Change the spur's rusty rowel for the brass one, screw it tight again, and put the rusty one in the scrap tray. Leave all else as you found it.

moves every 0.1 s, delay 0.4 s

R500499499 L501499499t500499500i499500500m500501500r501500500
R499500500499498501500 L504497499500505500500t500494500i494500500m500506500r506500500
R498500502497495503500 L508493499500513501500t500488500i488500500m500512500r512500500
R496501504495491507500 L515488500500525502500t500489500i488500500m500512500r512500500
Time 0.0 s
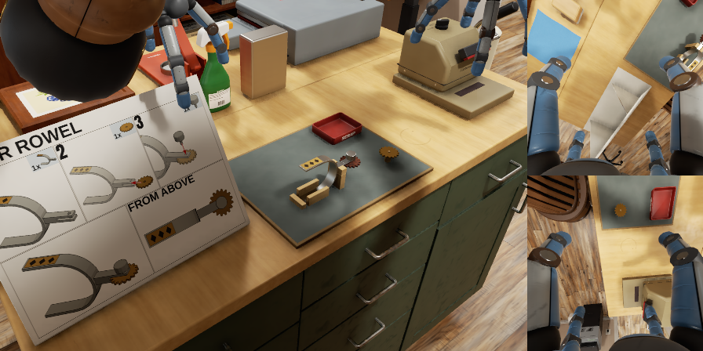C538 R605601491498600504522497598196t500390679i609500679m500609679r391500679e621563390 L455599457502600505591496540195t500610679i610500679m500390679r390500679e460539350

R493503507493486510500 L524482501501538502500t500492500i489500500m500511500r511500500e488488506
R494502507494486510500e504495524 L523484500500535501500t500495500i489500500m500511500r511500500e487488506
R496500504496491507500e510496518 L514490499500522501500t500495500i489500500m500511500r511500500
R499501502498495504500e512497512 L508495499500513500500t500494500i489500500m500511500r511500500
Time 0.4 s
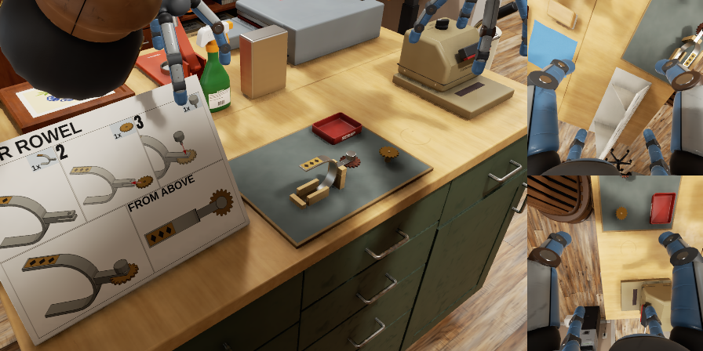C538 R603601491494600500516501599196t500390679i609500679m500609679r391500679e621563391 L457597457502600505596497527180t500600679i600500679m500400679r400500679e460539350

R498501500499496504500e511497510 L506495499500510500500t500492500i489500500m500511500r511500500
R498500500499496504500 L506495498500510500500t500492500i489500500m500511500r511500500
R498500501498496504500e509497511 L506495498500510500500t500491500i488500500m500512500r512500500
R497500501498496504500 L507496499500510500500t500491500i488500500m500512500r512500500
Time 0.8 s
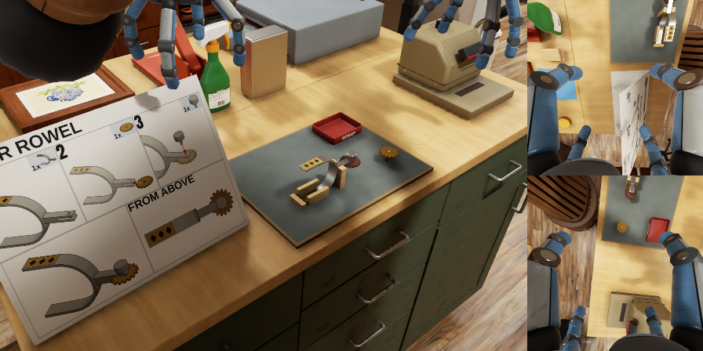C538 R601602494483598490498510600196t500390679i609500679m500609679r391500679e623561400 L465592458501600505598500482158t500592679i586500679m500414679r414500679e456535351

R499501501498496504500e508497510 L507496500500510500500t500491500i488500500m500512500r512500500
R498501501499496504500 L507496500500510500500t500491500i488500500m500512500r512500500
R499501501499496503500 L506495499500510500500t500491500i488500500m500512500r512500500
R496502502497492507500e508494516 L512493499500518501500t500489500i488500500m500512500r512500500
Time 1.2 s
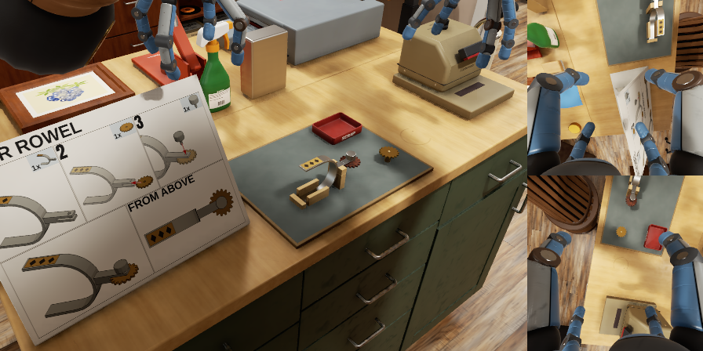C538 R599603495478597487491512599196t500390679i609500679m500609679r391500679e627560403 L468590458501600505594500467134t500581679i572500679m500428679r428500679e454534351

R493505506495485514500 L523488499500536502500t500488500i487500500m500512500r513500500
R492508510495481519500 L532486500500549502500t500488500i487500500m500513500r513500500e487479516
R491510510495480522500 L535487502500553502500t500487500i487500500m500513500r513500500e486476519
R492511509496482522500 L535490502500553502500t500487500i487500500m500513500r513500500e490476521
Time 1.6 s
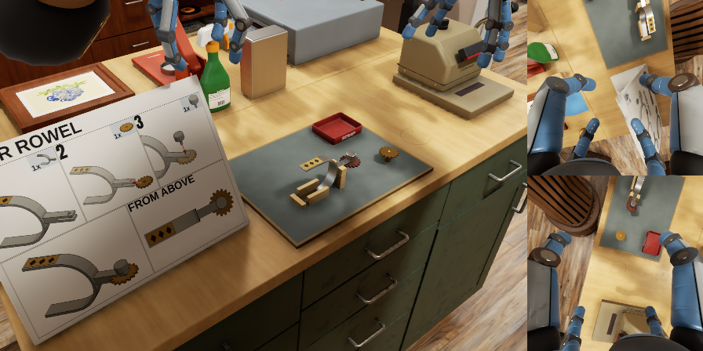C538 R598604496473595482483514598196t500390679i609500679m500609679r391500679e629559406 L471588458502600504587501451107t500569679i558500679m500442679r442500679e453532352

R493510507498485520500 L535493501499553501500t500487500i487500500m500513500r513500500e493477521
R495508504499489517500 L535495500500553501500t500487500i487500500m500513500r513500500e496478523
R496505501500493512500 L535498499500553501500t500487499i494500499m500508499r506500499e498479523
R497502500500496506500 L536501499500553501500t500487499i493500499m500507499r507500499e501480525
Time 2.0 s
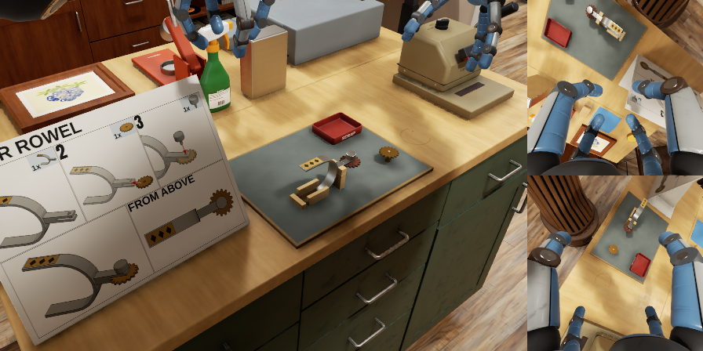C538 R594608499455582465452512587196t500390679i609500679m500609679r390500679e634554418 L485583459500600504531504405075t500552679i542500679m500458679r458500679e448525358

L536504499500553501500t500488500e505482526
R500499498501500500500 L536508499500553501500t500495497i488500495m500512495r512500495e508484526
L537511500500553500500t500499500i499500500m500501500r501500500e511485526
L536514500499553500500t500499500i499500500m500501500r501500500e514486526
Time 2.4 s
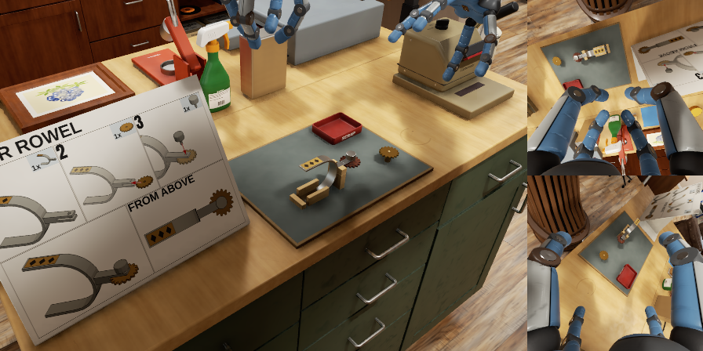C538 R591611501444570455438501578196t500390679i609500679m500609679r391500679e636549428 L501582459500600503451503413045t500535679i529500679m500471679r471500679e446515367

L533516500500552501500t500486495i485500492m500515492r515500492e515487525
L531519500500553500500t500500501i502500501m500498501r498500501e516489523
L529521499500553500500t500500501i499500500m500501500r501500500e517491522
L527522499501552500500t500505503i510500505m500490505r490500505e519493521
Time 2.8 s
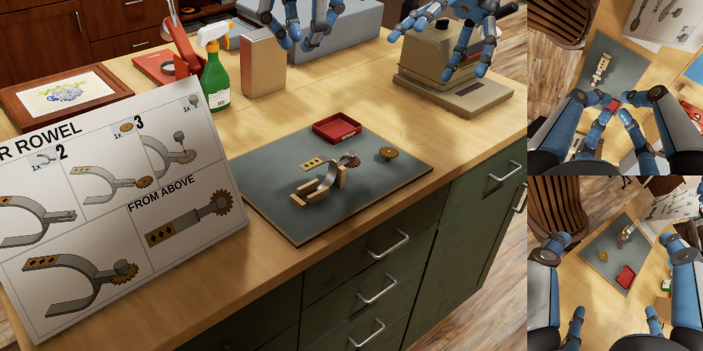C538 R591611501444570455437500578196t500390679i609500679m500609679r391500679e636549429 L518587460500600502403501477031t500528678i523500677m500478677r477500677e449508378

L524523499500551500500t500501501e520495519
L521525498500551500500e520491520
L519527498501550500500e521491520
L516527499501548500500e522496517
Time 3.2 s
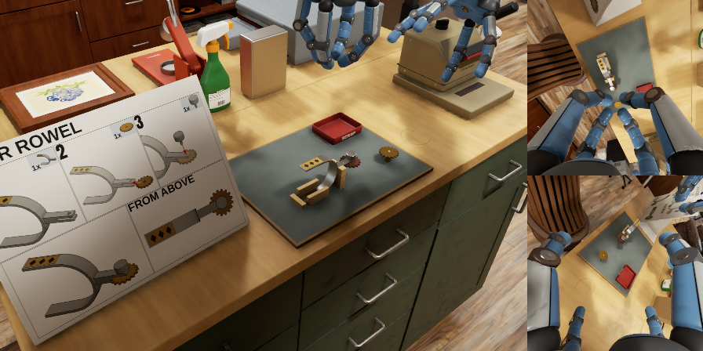C538 R591611501444570455437500578196t500390679i609500679m500609679r390500679e636549429 L531596460500600501417500556024t500524678i520500676m500480676r480500676e456502388

L514529499500547500500e522501513
L511527499500543500500
L507520498500532500500
L504512498501519499500
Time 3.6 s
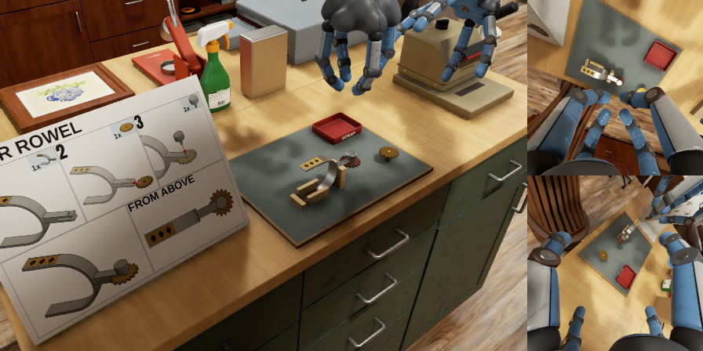C538 R591611501444570455437500578196t500390679i609500679m500609679r391500679e636549429 L541608460500600500481500598030t500525679i525500679m500475679r475500679e465498397

L502506498501509499500
L500501498
hold
hold
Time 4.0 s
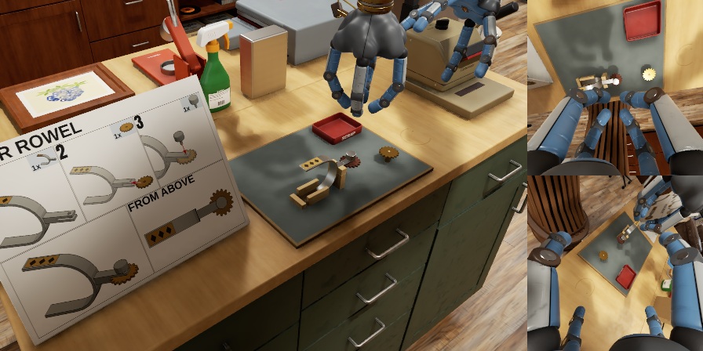C538 R591611501444570455437500578196t500390679i609500679m500609679r390500679e636549428 L546619460499600499537501593030t500525679i525500679m500475679r475500679e474499402

hold
hold
L500499497
R500498497 L500498496
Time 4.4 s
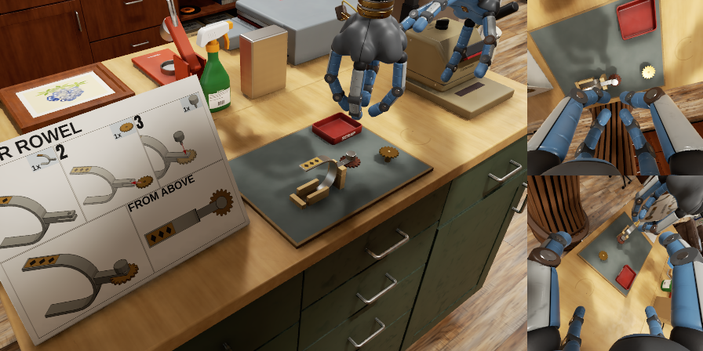C538 R591611501444570455437500578196t500390679i609500679m500609679r391500679e636549428 L546620461500600500541500591030t500525679i525500679m500475679r475500679e474500402

hold
L499499498
hold
Rt500501500m500498500r502500500
Rt500506501m500491502r509500502
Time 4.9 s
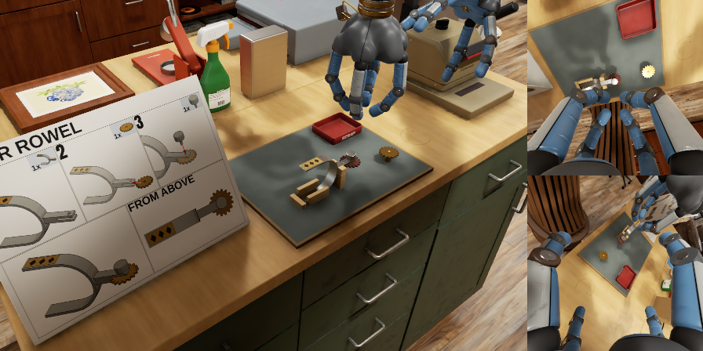C538 R591611501444570455437500578196t500390679i609500679m500609679r391500679e636549428 L546620460500600500541500591030t500525679i525500679m500475679r475500679e474500401

Rt500532508m500480505r520500505
Rt500532508m500480505r520500505
Rt500532505m500480504r520500504
Rt500522501m500480502r520500502
Rt500515499m500479501r521500501
Rt500511498m500480500r520500500
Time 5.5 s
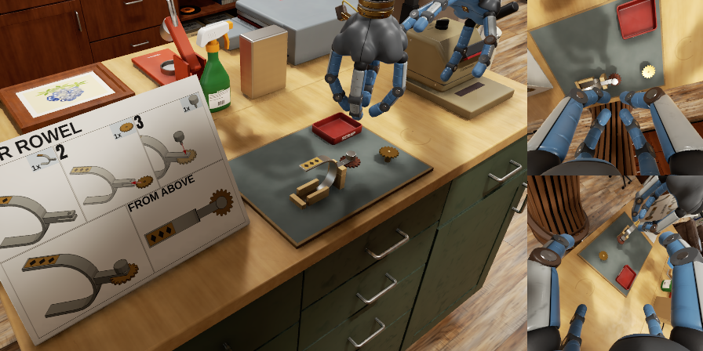C538 R591611501444570455437500578178t500402682i609500679m500600681r400500681e636549428 L546620460500600500541500591030t500525679i525500679m500475679r475500679e474500401

Rt500509497m500480499r520500499
Rt500511496m500482498r520500498
Rt500512495m500486497r520500497
Rt500510495m500491497r519500496
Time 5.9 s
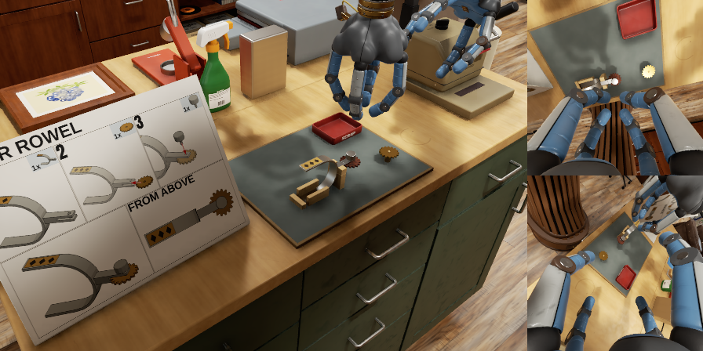C538 R591611501444570455437500578116t500438687i609500679m500574685r426500685e636549428 L546620460500600500541500591030t500525679i525500679m500475679r475500679e474500401

Rm500493497r519500495
Rm500494497r519500494
R499502498r518500493 L500502498
R499509498r518500492e500505506 L500509498e504509502
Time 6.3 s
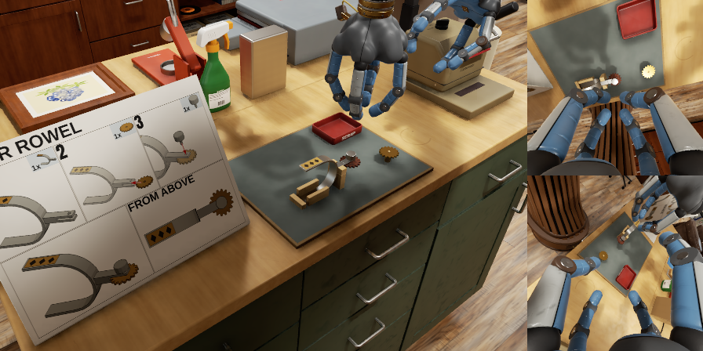C538 R591611501444570455437500578080t500452682i609500679m500551683r451500683e636549428 L546620460500600500541500591030t500525679i525500679m500475679r475500679e474500401

R500516498r517500491e500514506 L499517498e503517502
R500521498r516500490e500518506 L499521499e503522501
R499521499r516500489e499517506 L500521499e503522501
R500517498500500500500r515500488e499517505 L500518498e502520501
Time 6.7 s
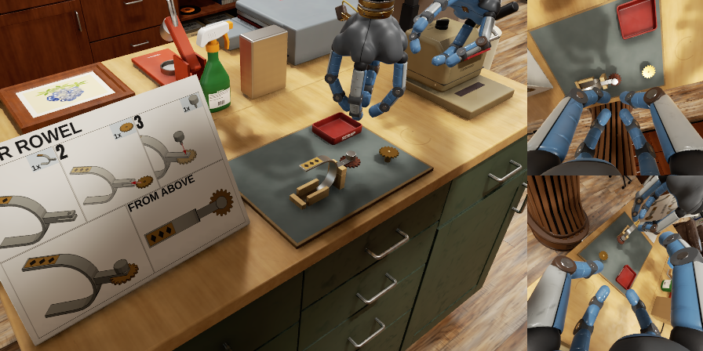C538 R591611501444570455437500578066t500458679i609500679m500543680r475500676e636549428 L546620460500600500541500591030t500525679i525500679m500475679r475500679e474500401

R500510498r514500488e500515504 L499510498e500515501
Rr513500487
Rr512500486 L500499498
Rr511500486
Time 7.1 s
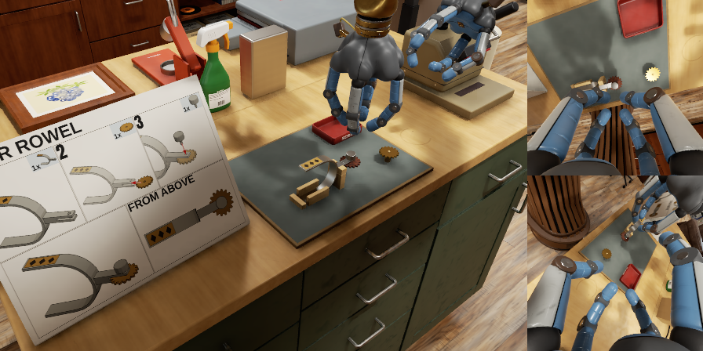C538 R591621501444570455437500578066t500458679i609500679m500543679r495500665e636557429 L546629460500600500541500591030t500525679i525500679m500475679r475500679e475509402

Rr510500485
Rr509500485
Rr508500485 L499502499500501500500
Rr505500487 L499506500500504500500
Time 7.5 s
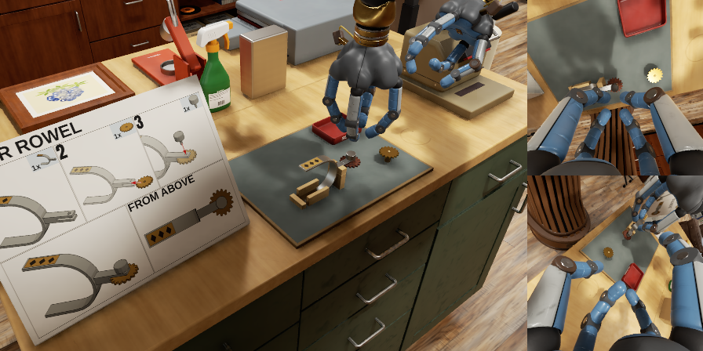C538 R591623501444570455437500578066t500458679i609500679m500543679r512500648e636561428 L546632460500600500541500591030t500525679i525500679m500475679r475500679e474512402

Rr503500490 L498513501500509500500
Rr501500492 L498522502500514500500
Rr500500493 L498526502500515500500
Rr499500494 L498524501501513500500
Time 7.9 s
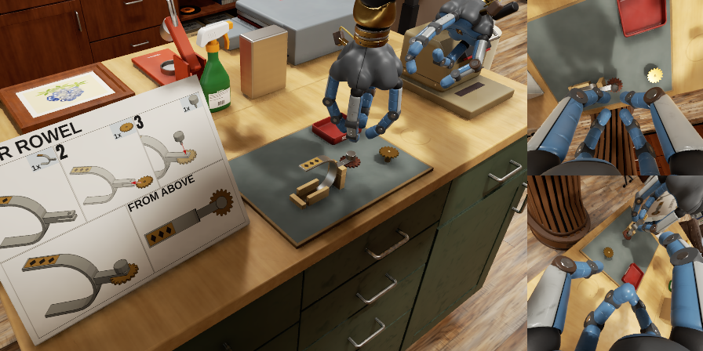C538 R591624501444570455437500578066t500458679i609500679m500543679r524500630e636561429 L546633460500600500541500591030t500525679i525500679m500475679r475500679e474512402

Rr499500495 L498519500501510500500
L499512499501506500500
L500506499501503500500
hold
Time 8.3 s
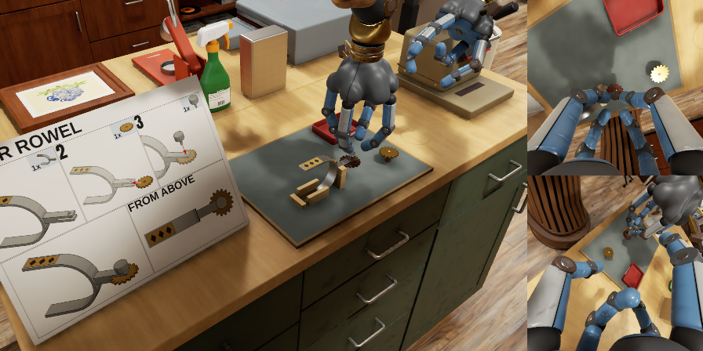C538 R591624501444570455437500578066t500458679i609500679m500543679r527500618e636561428 L545642462500600499557501582030t500525679i525500679m500475679r475500679e479516402

L499500498
hold
L500499498
Lt500495500i496500500m500504500r504500500
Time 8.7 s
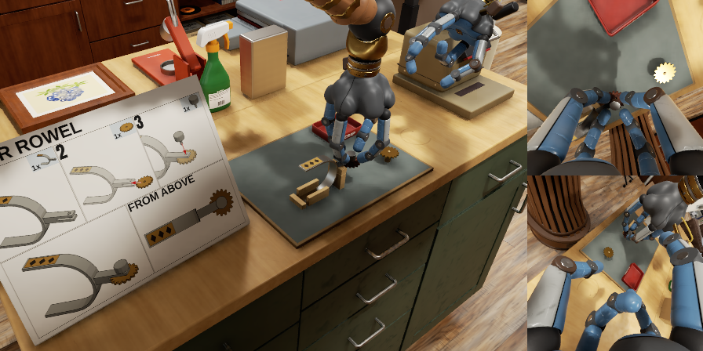C538 R591624501444570455437500578066t500458679i609500679m500543679r526500613e636561428 L545648462500600500566500575030t500525679i525500679m500475679r475500679e482520401

hold
Lt500495500i495500500m500505500r505500500
L500499499500499500500t500495500i495500500m500505500r505500500
Lt500495500i495500500m500505500r505500500
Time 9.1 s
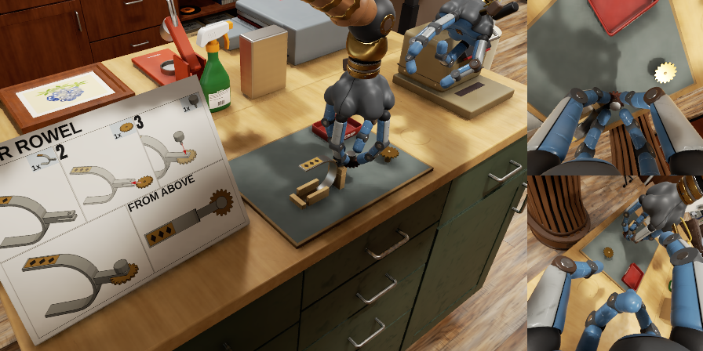C538 R591624501444570455437500578066t500458679i609500679m500543679r526500613e636561429 L545648462500600500566500575030t500525679i525500679m500475679r475500679e482520401

L499499498t500495500i495500500m500502500r505500500
Lt500497498i495500497m500505497r505500497
L499500498500499500500t500489493i484500490m500517490r516500490
Lt500482488i474500483m500527483r526500483
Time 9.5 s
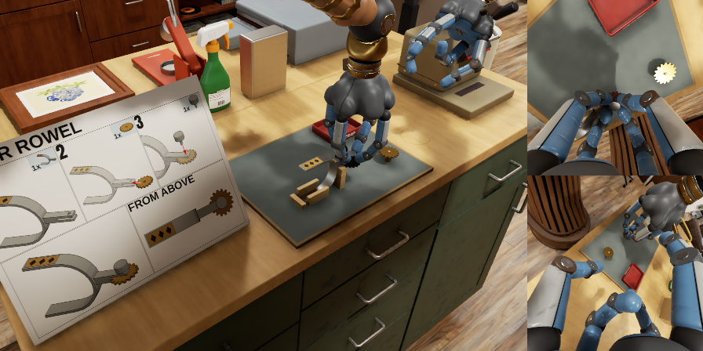C538 R591624501444570455437500578066t500458679i609500679m500543679r526500613e636561429 L545648462500600500565500576018t500518679i519500679m500480679r481500679e482520401

Lt500479487i471500481m500530481r529500481
L500498498500497500500t500480487m500529481e503498502
L500498498500490500500e503499502
L500498498500484500500
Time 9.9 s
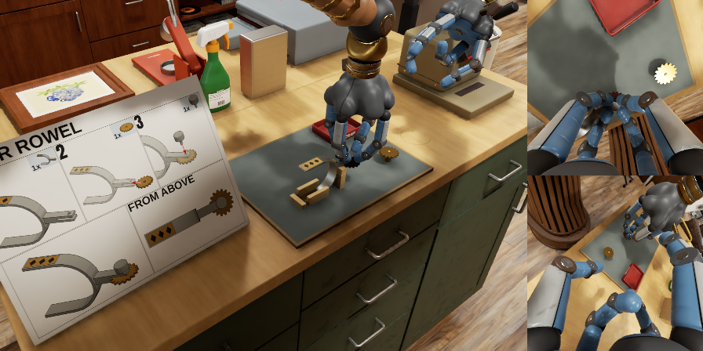C538 R591624501444570455437500578066t500458679i609500679m500543679r526500613e636561429 L545648462500600500565500576015t500517679i517500678m500482678r483500678e482520401

L500499498500479500500t500481488i472499481m498529481r527501482
L500499498500477500500
L499499498501480500500i472496481m495529481r526503482
L499498498501486500500i471494481m493528481r526505483
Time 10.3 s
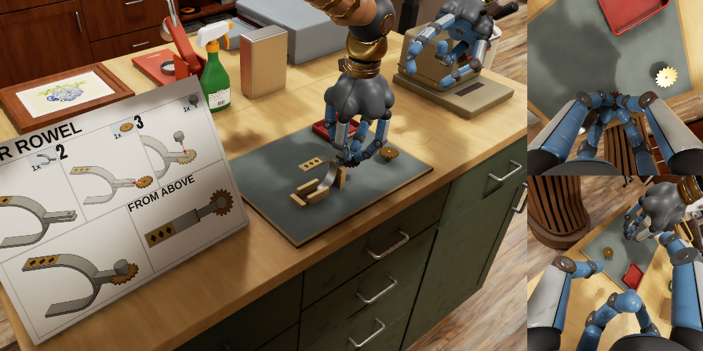C538 R591624501444570455437500578066t500458679i609500679m500543679r526500613e636561428 L545648462500600500557500583014t500516678i517501678m502482678r484499678e482519402

L499498498500493500500
Li471492481m491528481r525507483
hold
Lt501481488i471491480m490528481r525508483
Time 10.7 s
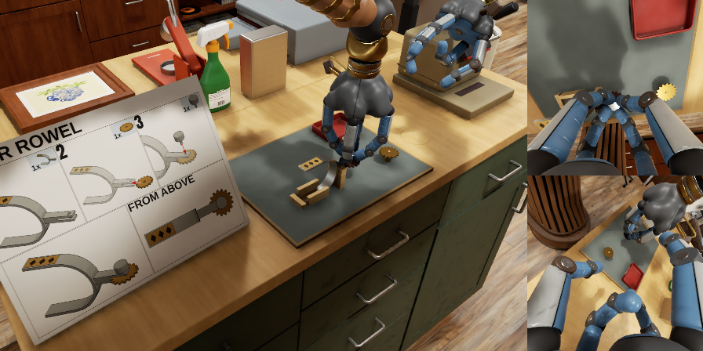C538 R591624501444570455437500578066t500458679i609500679m500543679r526500613e636561428 L545648462500600500529500596013t500516678i518504678m505483678r485496677e482522400

L500499498500495500500t501483490i474490483m490525484r522509486
L500499498500484500500t501485491i476490485m490523486r520509488e504502500
L500499498500472500500t501486492i478489486m489521487r518510489
L500499498500460500500t501486492i479489487m490520488r518510489
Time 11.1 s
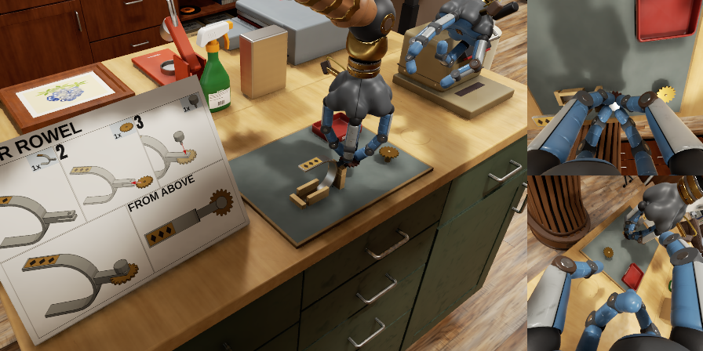C538 R591624501444570455437500578066t500458679i609500679m500543679r526500613e636561428 L545648462500600500526500597013t500516678i518504678m505483678r485497677e481522399

L500499498500453500500t501487492i481492488m494520488r519507488e502512493
L501499498500452500500t501487493i484499491m501519489r520502489
R500498498 L501498499501461500500i488503493m505518489r520499488
L501498499501480500500t501488493i489504494m506518490r520498489
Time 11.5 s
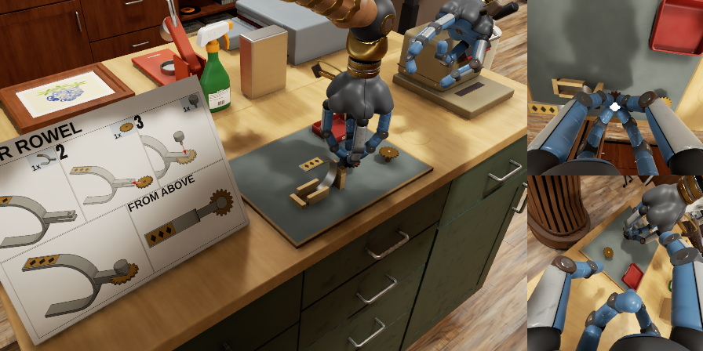C538 R591624501444570455437500578066t500458679i609500679m500543679r526500613e636561429 L545648462499600500495500600014t500516678i516498678m498482678r482502679e482523399

Li489504494r520497489
Li488504494m504517490
Li488505493m504517490
L500499499500493500500t500488493i489505494m504516491r518497490
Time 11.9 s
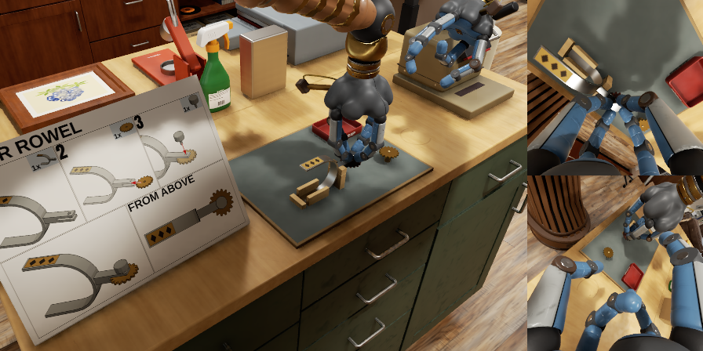C538 R591623501444570455437500578066t500458679i609500679m500543679r526500613e636561428 L545648462500600500437500578014t500517679i514495676m495483678r481504679e481529395

L500499499500477500500t500489494i490506495m504515492r517497491e504503499
L500499499500463500500t500490494i490505495m503514492r516497491
L499499498500455500500
L499499498501452500500i490504494m500513492r515499491e503513491
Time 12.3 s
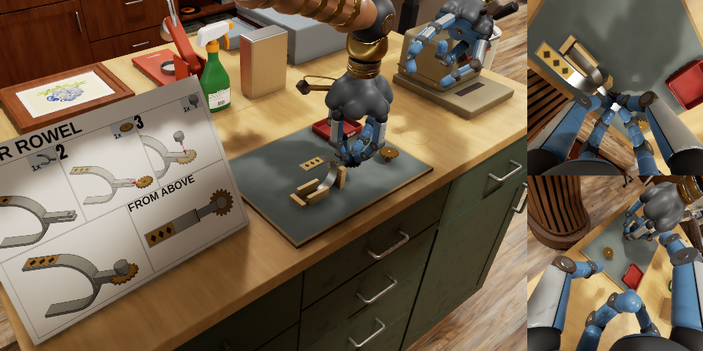C538 R591623501444570455437500578066t500458679i609500679m500543679r526500613e636561429 L545648462500600500435500576014t500517679i515496677m497483678r481503679e481529394

L499499498501451500500i490504495m499513493r514500492
L499499498500450500500t500490495
L500499498500450500500e508513491
L500499498501450500500
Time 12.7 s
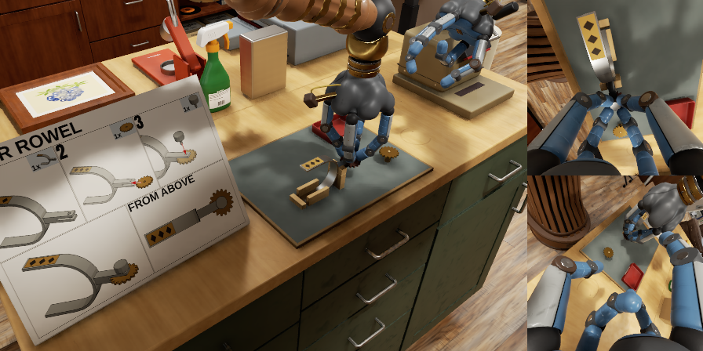C538 R591623501444570455437500578066t500458679i609500679m500543679r526500613e636561429 L545648462500600500404500527015t500517679i517499678m500482679r482500679e482533392

L499499498501450500500
L499500498500450500500m497512493e509512492
L499500498500451501500
L499499498500451501500
